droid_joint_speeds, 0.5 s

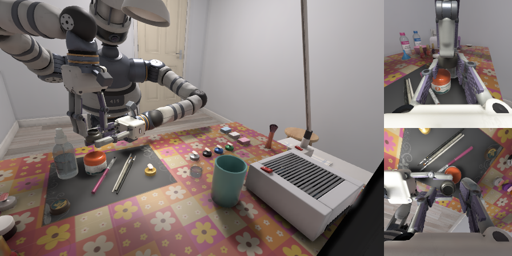R joints 150 23 67 78 120 88 21, 497 -127 876, 2 -1 -100, 45 -89 1, 52. L joints 97 29 89 105 136 -15 -65, 493 -122 829, 45 -89 0, -89 -45 0, 38. Torso joints 339. Camera 1002 -150 1076, -76 51 -39, 52 85 9

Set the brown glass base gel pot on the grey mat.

[-0.04, 0.02, -0.02, 0.06, -0.03, -0.07, 0.03, 0.57, 0.00, 0.00, 0.00, 0.00, 0.00, 0.00, 0.00, 0.78, 0.000]
